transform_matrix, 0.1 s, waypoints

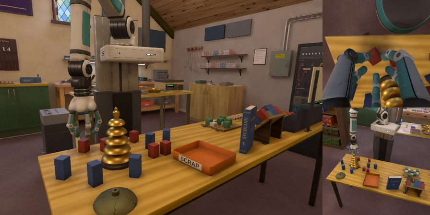R 371 -240 801, -1 1 -100, 68 73 0, 47, tips 0 -32 147, 30 -10 147, 18 26 147, -18 25 147, -30 -10 146. Camera 1189 -279 1055, -89 41 -19, 42 91 2
matrix: -0.730 0.683 -0.007 0.371 0.683 0.730 0.007 -0.240 0.011 0.000 -1.000 0.801; gripper: 0.047; thumb: 0.000 -0.032 0.147; index: 0.030 -0.010 0.147; middle: 0.018 0.026 0.147; ring: -0.018 0.025 0.147; little: -0.030 -0.010 0.146

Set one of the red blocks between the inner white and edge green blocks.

matrix: -0.738 0.675 -0.003 0.372 0.675 0.738 0.001 -0.247 0.003 -0.001 -1.000 0.793; thumb: 0.000 -0.031 0.147; index: 0.029 -0.009 0.147; middle: 0.019 0.026 0.147; ring: -0.019 0.025 0.147; little: -0.029 -0.009 0.147
